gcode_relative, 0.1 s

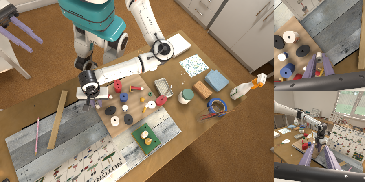R 427 44 337, 6 91 -40, 100 -6 0, 40. L 453 292 58, 0 0 -100, 50 -87 0, 23. Base. Camera 635 518 801, -43 -9 -90, -43 90 11

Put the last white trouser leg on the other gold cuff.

T2 G91 G1 X0.6 Y5.3 Z12.0 A0.0 B0.0 C0.0 S0.0
